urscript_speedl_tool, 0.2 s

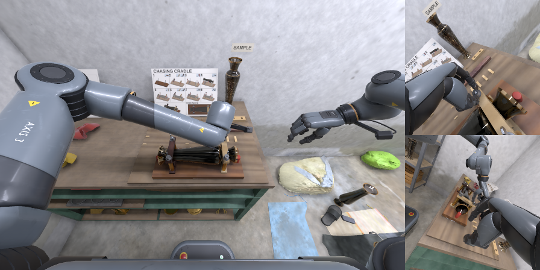R 353 380 333, -24 97 5, -95 -24 18, 20, tips 17 21 124, 26 72 125, 6 44 75, -13 41 66. L 93 441 401, 0 100 -1, -23 -1 -97, 5, tips 17 -31 122, 25 -63 124, 6 -44 70, -13 -40 62. Base. Head 0 47. Camera 601, 0 73 68, 100 0 0

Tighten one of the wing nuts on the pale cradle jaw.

speedl(in_tool([0.000, 0.000, 0.000, 0.00, 0.00, 0.00]), a=5) # right
rq_move(202) # right
set_thumb([0.000, 0.000, 0.000]) # right
set_index([0.000, 0.000, 0.000]) # right
set_middle([0.000, 0.000, 0.000]) # right
set_ring([0.000, 0.000, 0.000]) # right
speedl(in_tool([0.000, -0.003, 0.001, 0.00, 0.01, 0.73]), a=5) # left
rq_move(255) # left
set_thumb([0.000, -0.007, 0.001]) # left
set_index([0.000, 0.000, 0.000]) # left
set_middle([0.000, 0.000, -0.009]) # left
set_ring([0.000, 0.000, -0.014]) # left
set_base([0.000, 0.000, 0.00])
set_head([0.00, 0.00])
